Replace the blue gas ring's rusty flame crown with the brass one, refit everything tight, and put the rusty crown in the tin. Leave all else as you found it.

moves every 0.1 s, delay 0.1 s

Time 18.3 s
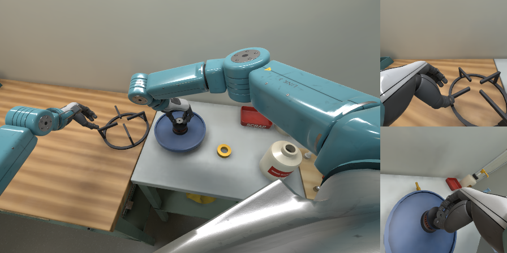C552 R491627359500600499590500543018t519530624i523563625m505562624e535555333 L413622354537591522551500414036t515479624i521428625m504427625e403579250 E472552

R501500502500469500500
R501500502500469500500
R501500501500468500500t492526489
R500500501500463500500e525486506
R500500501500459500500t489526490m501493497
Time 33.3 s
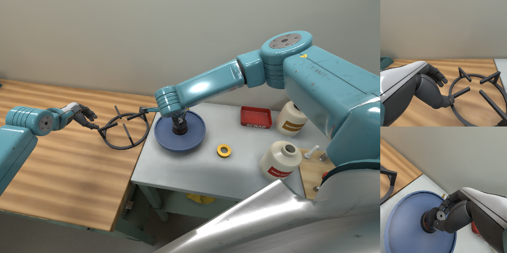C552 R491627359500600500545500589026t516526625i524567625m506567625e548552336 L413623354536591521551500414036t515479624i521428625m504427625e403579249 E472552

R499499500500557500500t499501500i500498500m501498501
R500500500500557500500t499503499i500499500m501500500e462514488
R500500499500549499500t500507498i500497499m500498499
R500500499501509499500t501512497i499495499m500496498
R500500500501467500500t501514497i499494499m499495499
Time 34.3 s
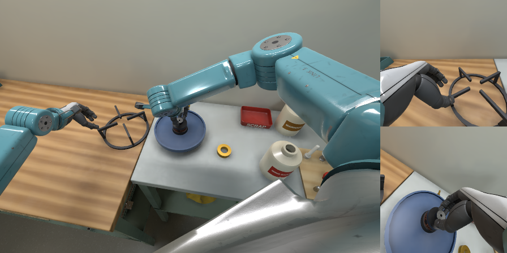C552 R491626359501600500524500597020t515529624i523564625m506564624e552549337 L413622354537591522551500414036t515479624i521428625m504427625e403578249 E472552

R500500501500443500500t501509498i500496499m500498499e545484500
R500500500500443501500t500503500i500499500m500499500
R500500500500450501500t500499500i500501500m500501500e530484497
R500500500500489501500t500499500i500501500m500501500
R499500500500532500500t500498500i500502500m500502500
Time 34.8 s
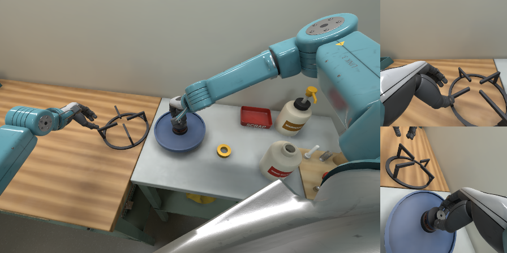C552 R491627359500600500449500586023t515528624i524566625m506565625e568543336 L413622354537591522551500414036t515479624i521428625m504427625e403579249 E472552

R499500500500553500500t500498500m500502500e465516503
R500500501500557500500m500502500
R500500501500557500500e455516498
R500500500500557499500
R500499499501557499500i500501500
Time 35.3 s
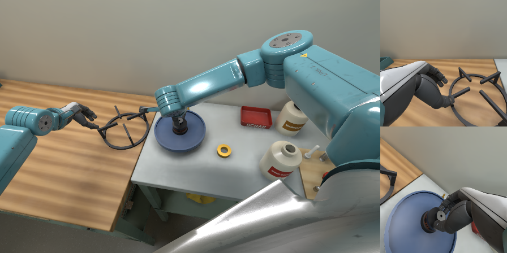C552 R491627360500600499545501589027t515525624i524567625m506567625e548552336 L413622354536591522551500414036t515479624i521428625m504427625e403578250 E472552

R500500499501557499500i500497500m500499501e459516490
R500500500500557499500t501503500i500499500m500500501
R500500500500552499500t501507499i500497500m500498500
R500500499500532499500t501500500i500498500m500497500
R501500499501512500500t501504499i500497499m500498499
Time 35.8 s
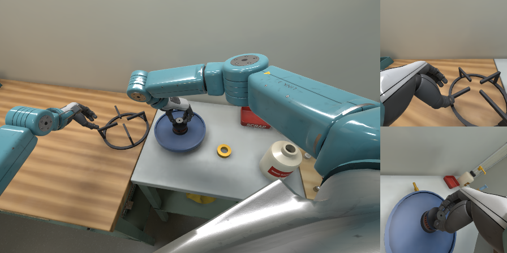C552 R491627359501600499598500519023t515528624i524566626m506566625e530559330 L413622354537591521551500414036t515479624i521428625m504427625e403579249 E472552

Rt501508498i499495499m500496499
Rt501513497i499494499m500495498
R500500501500496500500i499495499
R500500501500476500500t501513496i499494498m500495498e513492507
R500500501500455500500t500511497
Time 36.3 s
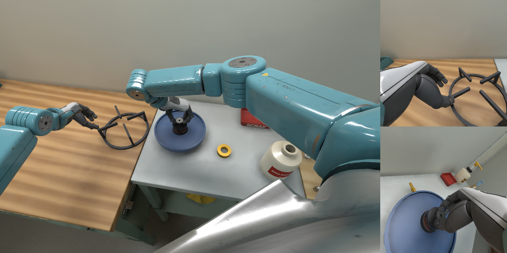C552 R491627359500600500595500531020t516529624i524564625m506564625e533558331 L413622354537591522551500414036t515479624i521428625m504427625e403578249 E472552

R501500501500446500500t500509498i499495499m500496499
R500500501499444500500t500510498e538484511
R500500501499444500500t501512497i499495499m500495499
R500500500500444500500t501513496i500494498e542482507
R500500500500444501500
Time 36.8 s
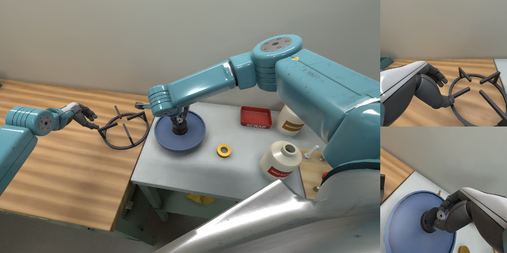C552 R491627359501600500523500597020t515529624i524564625m507564625e553550337 L413622354537591522551500414036t515479624i521428625m504427625e403579250 E472552

R500500500499444500500t500510498i500496499m500496499e544484500
R500500500499444500500t500503500i499499500m500499500
R500500500500451501500t500499500i499501500m500501500e530485497
R500500500500490501500t500498500i499501500
R499501500499532500500t500498500i500502500m500502500
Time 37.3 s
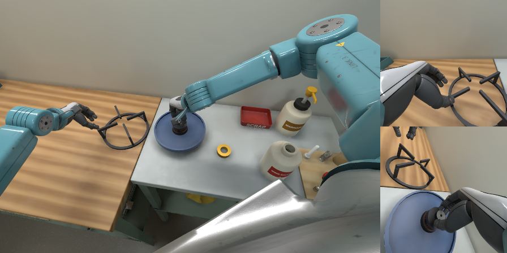C552 R491626359500600500449500586024t516527624i524565626m507566626e568543336 L413622354537591521551500414036t515479624i521428625m504427625e403579249 E472552

R499501500500553500500t499497500i500502500m500502500e465516503
R500500500501557500500i500502500m500502500
R500499501501557500500t500499500i500502500e455516498
R500500500500557500500m500501500
R499500499500557499500e456516492
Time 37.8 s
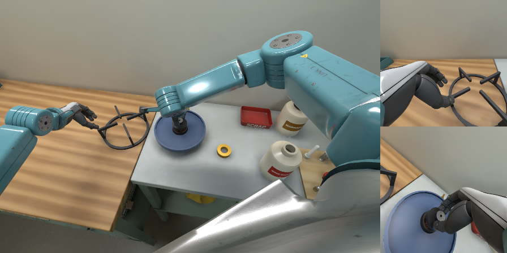C552 R491627360499600500545500589028t515525624i524568626m507568626e548552336 L413622354537591522551500414036t515479624i521428625m504427625e403578250 E472552

R500500499500557499500t500503500i500496500m500497500
R499499500500557499500i500498499m500498499
R500500499500549499500t500507499i500496499m500496499e467510488
R500501499500509500500t501512497i499494498m499494498
R500500500501467500500t501513497i499493499m499494498
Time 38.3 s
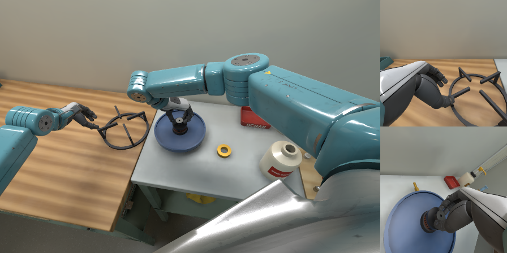C552 R491627359500600499595500532022t515529624i524566625m506565625e533558331 L413623354537591521551500414036t515479624i521428625m504427625e403579249 E472552

R501500501501447500500t501511497e534486512
R501500501500444500500m500495498
R500500501499444500500
R500500501499443500500e543482507
R500500500500443500500
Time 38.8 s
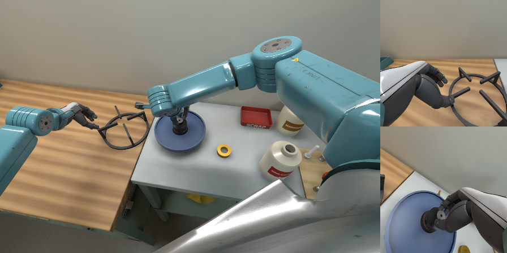C552 R491627359501600500523500597020t516529624i524564625m506564624e553550336 L413623354537591522551500414036t515479624i521428625m504427625e403579250 E472552

R500500500500444501500t500509498i499496499m500497499e545484500
R500500500499444501500t500503500i500499500m500499500
R500500500499451500500t500499500i500501500m500501500e531485497
R500500500500490500500t500499500i500501500m500501500
R499500500500532500500t500498500i500502500m500502500e481509502
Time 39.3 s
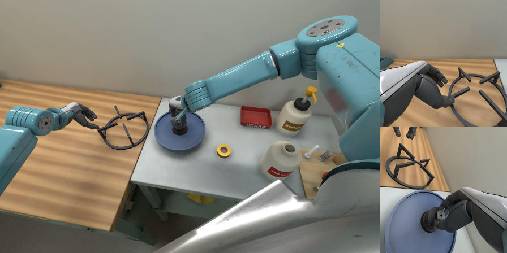C552 R491626359501600500445501583022t516528624i524566626m506565625e569544336 L413622354537591521551500414036t515479624i521428625m504427625e403578249 E472552

R499500500500552500500t500498500m500502500
R500500501501557500500e458516501
R500500500501558500500
R499500500501557500500e454515496
R500500500500557499500i500501500
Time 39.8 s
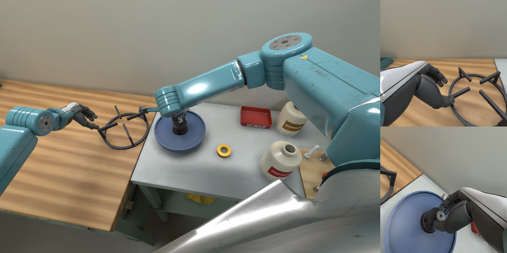C552 R491627359500600500545500589027t516526624i524567626m506567625e548552336 L413623354537591521551500414036t515479624i521428625m504427625e403579249 E472552

R500499500500557499500t499503500i500496500m501498501
R500500499500557499500i500497499m501500500
R500500499500548499500t500507499i500495499m500498500e467510488
R500500499500509500500t501512497i499494498m500496498
R500500501501468500500t502513496i499494498m500495498
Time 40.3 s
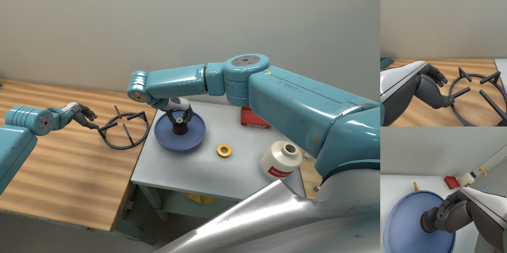C552 R491626359500600499596500527022t514528624i524565625m506566625e533559331 L413622354537591522551500414036t515479624i521428625m504427625e403579249 E472552

R501500501501447500500i499493498e534486512
R501500501500443500500t502512497i499492498m500496499
R500499501499443500500e541482510
R500499501499443500500
R500500500500443501500e545481504
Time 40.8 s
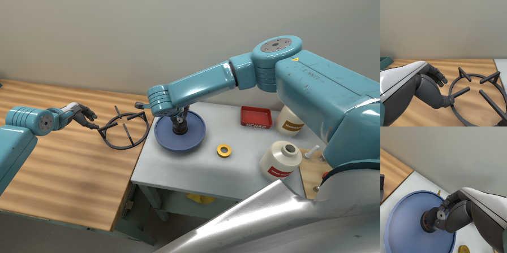C552 R491626359501600499524500597020t515529624i524564625m506563624e553550336 L413622354537591521551500414036t515479624i521428625m504427625e403579249 E472552

R500500500500443501500t501509498i499495499m500498500
R500500500499443500500t500503500i500498500m500499500
R500500500500451500500t500499500i500501500m500501500e532487496
R500500500500490501500t500499500i500501500m500501500
R499500500500532501500t500498500i500502500m500502500e482509502
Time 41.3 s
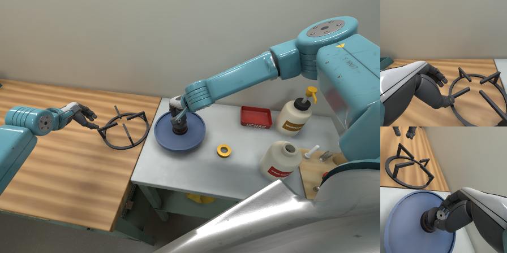C552 R492626359501600500445500584022t515528624i524566626m506564625e569544336 L413622354537591522551500414036t515479624i521428625m504427625e403579249 E472552

R499500500500552500500t500498500i500502500m500503500
R499500500500556500500e456515502
R500500500500557499500
R500499500501558499500t500499500
R500499499501558499500i500501500m500501500e456516492
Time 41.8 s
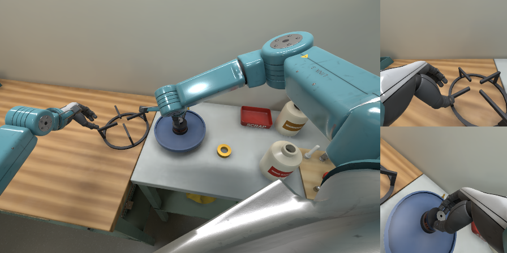C552 R491626360500600499545501589028t514525625i524568625m506567625e549553336 L413622354536591521551500414036t515479624i521428625m504427625e403578249 E472552

R500500499500557499500t501502500i500497500m500498501
R499500499500556499500t501504499i500498499m500500501
R500501499500548499500t501508498i499496499m500498499
R500500500501510500500t500501500i500499500m500499500e493500498
R501499501501468500500t501504499i500498500m500497499
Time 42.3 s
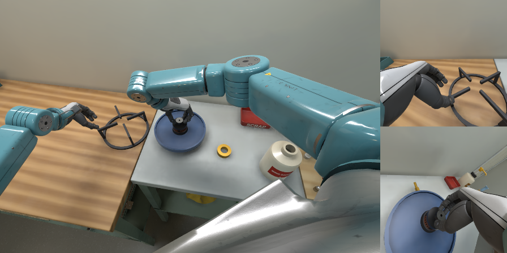C552 R491626359500600499595500532023t515528624i524566625m506566625e533559331 L413623354537591521551500414036t515479624i521428625m504427625e403578249 E472552

R502499501500447500500t501508498i499495499m500495499
R501500500500443500500t501513497i499494499m500494498e538483512
R500500500500443500500
R500500500499444500500
R500500500499444500500e545484503
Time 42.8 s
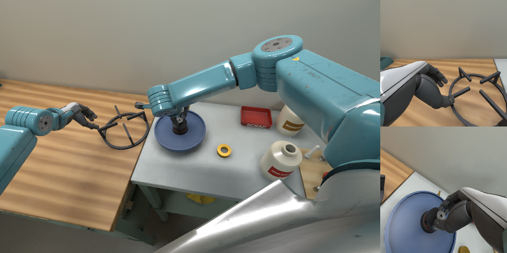C552 R491626359501600500523500597021t516529624i524565625m506564625e553551336 L413622354537591522551500414036t515479624i521428625m504427625e403578249 E472552

R500500500500443500500t500509498i500496499m500497499
R500500500500443501500t500503500i500498500m500499500e542484497
R500500500499451501500t500499500i500501500m500501500
R500500500499490500500t500499500m500501500
R500501500500532500500t500498500i499502500m500502500e482510502
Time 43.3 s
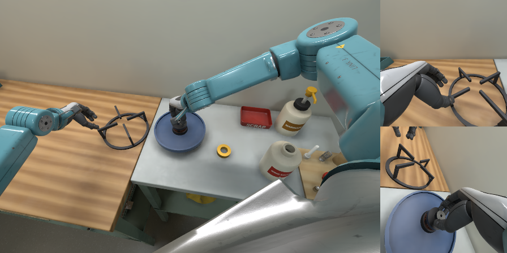C552 R491626359501600500449501586023t516528624i524566626m506565625e569545336 L413623354537591521551500414036t515479624i521428625m504427625e403579249 E472552

R499501500500552500500t500498500
R499500501501556500500i500502500e457514502
R500499501501557500500m500501500
R500499500501558499500
R500500500500558499500m500501500e456516492
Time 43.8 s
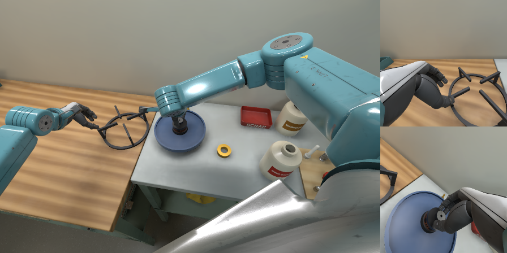C552 R491626359500600499545500589027t516526624i524568626m506567625e549553336 L413622354536591521551500414036t515479624i521428625m504427625e403578249 E472552

R500500500500557500500t499500500i500496500m500498500
R500499500501556500500t499503500i500498500m500499500
R500500499500552499500t500507499i500496499m500497499
R500500499500533499500t500504500i500498500m500498500e477503492
Rt501504499i500497499
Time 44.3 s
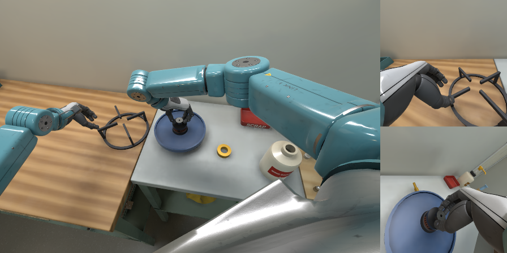C552 R491626359500600499598500518023t515528624i524565625m506565625e531559330 L413622354537591521551500414036t515479624i521428625m504427625e403578249 E472552

Rt501507498i499494499m500497499
R501500500500500500500t502512497i499493498m500495498
Rt502512497
R500500501500496500500t502513497i499493499
R500500501500476500500i499493498m500496499
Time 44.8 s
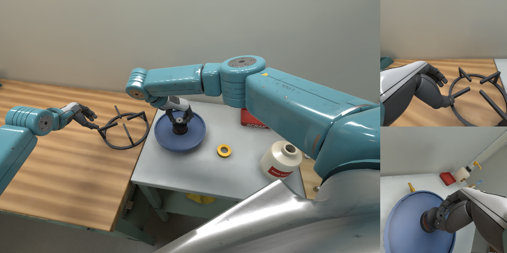C552 R491626359500600499598500519021t514528624i524564625m506564624e531559330 L413622354537591521551500414036t515479624i521428625m504427625e403578249 E472552

R500500501500456500500
R500500501500446500500
R500500501500444500500e539485511
R500500501500443501500
R500500501499443501500e544481507
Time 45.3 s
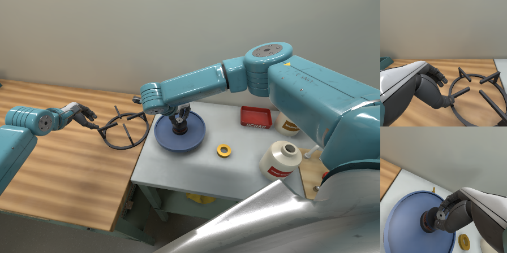C552 R492626359500600500543500590020t514529624i524564625m506563624e549553336 L413622354537591522551500414036t515479624i521428625m504427625e403579250 E472552

R499500501499443500500
R499500500500443500500t502509498i499495499m500498499e544484500
R499500500500443501500t500503500i500498500m500499500
R499500500499451501500t500499500i500501500m500501500e531485497
R499500499500490501500t500499500i500501500m500501500
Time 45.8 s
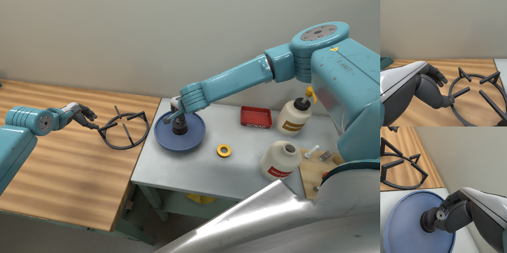C552 R491626359501600500446501584022t515528625i524565626m506563625e570544336 L413622354537591521551500414036t515479624i521428625m504427625e403579249 E472552

R499500499500532500500t500498500i500502500m500502500e481509502
R499500500500552500500t500498500i500502500m500503500
R499500500500557500500t500498500i500502500e456514502
R500501500500558500500m500502500
R500500500501558499500i500502500
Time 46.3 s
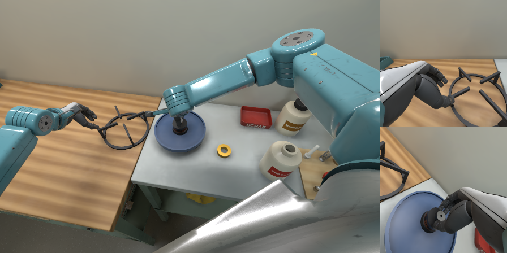C552 R491626359500600499525501597027t514525624i524567626m507567625e553551336 L413622354537591521551500414036t515479624i521428625m504427625e403579249 E472552

R500500499501558499500e456517492
R500500499501557499500t501504500i500496500m500498501
R500499499500557499500i500497499m500499500
R500500499500549499500t501508498i499495499m500498499
R500500499500509500500t501512497i499495498m500496498e493500498
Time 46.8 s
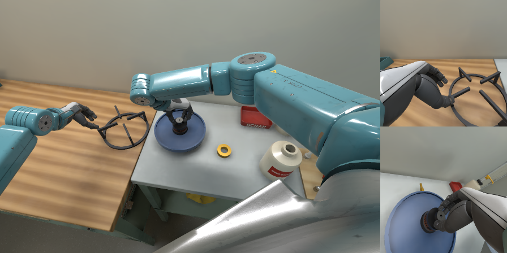C552 R491626359500600500596500529023t515528624i524565625m507566625e533559331 L413622354536591521551500414036t515479624i521428625m504427625e403578249 E472552

R501500500500467500500t501513496i499494498m500495498
R502500500500447500500t501510497
R501500500500444500500t501511497i499494499e539483512
R501500501500443500500t500511497
R501500501500443500500
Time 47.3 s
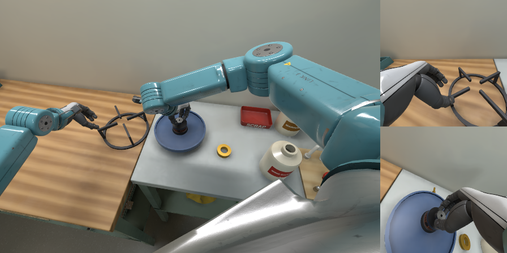C552 R491626359500600500552500585020t516529624i524564625m507565624e544554335 L413622354537591521551500414036t515479624i521428625m504427625e403578249 E472552

R501500500500443500500e545483503
R501500500499443500500t500508498i500496499m500497499
R500500501499443500500t500503500i500499500m500499500e543484497
R500500500500450501500t500499500i500501500m500501500
R500500500500489501500t500499500e508496499
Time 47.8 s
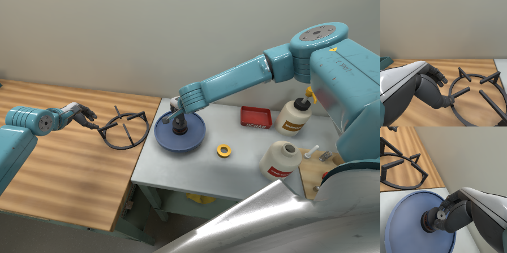C552 R491626359501600500447501585022t516528624i524565625m507565624e570545336 L413623354537591522551500414036t515479624i521428625m504427625e403579250 E472552

R500500501500531500500t500498500i500502500m500502500
R499500501500552500500e466515503
R500500500501557500500
R500500500501557500500e454515499
R500500500501556499500
